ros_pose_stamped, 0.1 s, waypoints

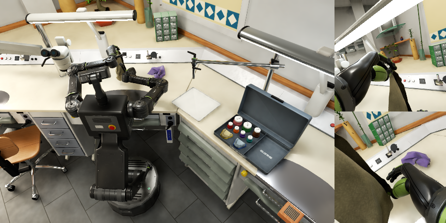R 611 8 128, 63 60 -50, 69 -72 0, 21, tips 15 29 124, 24 65 125, 6 65 125, -10 40 66, -22 39 59. L 579 42 339, 79 -3 -61, -57 -43 -70, 0, tips 19 -55 119, 31 -56 126, 5 -43 120, -10 -43 56, -22 -42 51. Base. Camera -938 -536 1235, 69 10 -71, 8 -99 -6
right_pose: {position: {x: 0.6111, y: 0.0081, z: 0.1279}, orientation: {x: -0.802, y: -0.323, z: -0.465, w: 0.188}}
right_gripper: {position: 0.0215}
right_thumb: {thumb_x: 0.0151, thumb_y: 0.0287, thumb_z: 0.1244}
right_index: {index_x: 0.0236, index_y: 0.0652, index_z: 0.1254}
right_middle: {middle_x: 0.0063, middle_y: 0.0651, middle_z: 0.1255}
right_ring: {ring_x: -0.0098, ring_y: 0.0402, ring_z: 0.0657}
right_little: {little_x: -0.0216, little_y: 0.0389, little_z: 0.0592}
left_pose: {position: {x: 0.5794, y: 0.0417, z: 0.3391}, orientation: {x: -0.756, y: 0.486, z: -0.380, w: 0.221}}
left_gripper: {position: 0.0000}
left_thumb: {thumb_x: 0.0188, thumb_y: -0.0546, thumb_z: 0.1193}
left_index: {index_x: 0.0308, index_y: -0.0557, index_z: 0.1259}
left_middle: {middle_x: 0.0048, middle_y: -0.0432, middle_z: 0.1204}
left_ring: {ring_x: -0.0104, ring_y: -0.0431, ring_z: 0.0561}
left_little: {little_x: -0.0219, little_y: -0.0417, little_z: 0.0510}
base: {forward: 0.0000, left: 0.0000, turn_left: 0.000}

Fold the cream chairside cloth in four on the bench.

right_pose: {position: {x: 0.6190, y: 0.0088, z: 0.1239}, orientation: {x: -0.801, y: -0.327, z: -0.465, w: 0.189}}
right_gripper: {position: 0.0221}
right_thumb: {thumb_x: 0.0152, thumb_y: 0.0282, thumb_z: 0.1240}
right_index: {index_x: 0.0236, index_y: 0.0653, index_z: 0.1250}
right_middle: {middle_x: 0.0061, middle_y: 0.0646, middle_z: 0.1252}
right_ring: {ring_x: -0.0101, ring_y: 0.0401, ring_z: 0.0652}
right_little: {little_x: -0.0214, little_y: 0.0389, little_z: 0.0590}
left_pose: {position: {x: 0.5795, y: 0.0414, z: 0.3390}, orientation: {x: -0.756, y: 0.486, z: -0.380, w: 0.221}}
left_thumb: {thumb_x: 0.0196, thumb_y: -0.0748, thumb_z: 0.1065}
left_index: {index_x: 0.0200, index_y: -0.0373, index_z: 0.1173}
left_middle: {middle_x: 0.0049, middle_y: -0.0358, middle_z: 0.1155}
left_ring: {ring_x: -0.0105, ring_y: -0.0434, ring_z: 0.0559}
left_little: {little_x: -0.0213, little_y: -0.0409, little_z: 0.0513}
base: {forward: -0.0002, left: 0.0000, turn_left: 0.000}
